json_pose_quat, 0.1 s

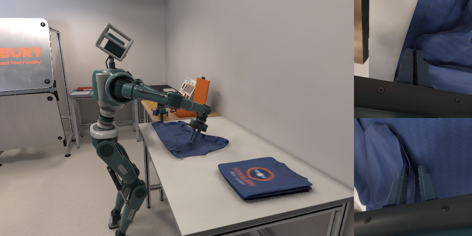R 472 -284 30, -39 4 -92, 91 -8 -40, 19. L 412 183 24, 0 1 -100, -9 -100 -1, 3. Base. Camera -135 -1533 581, 35 89 -28, 93 -37 -1
{"right": {"position": [0.472, -0.284, 0.030], "rotation": [0.151, -0.724, -0.660, 0.135], "gripper": 0.019}, "left": {"position": [0.412, 0.183, 0.024], "rotation": [0.003, -0.999, 0.046, 0.000], "gripper": 0.003}, "base": [0.000, 0.000, 0.000]}

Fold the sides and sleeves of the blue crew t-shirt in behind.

{"right": {"position": [0.483, -0.286, 0.029], "rotation": [0.148, -0.724, -0.660, 0.133]}, "left": {"gripper": 0.005}}
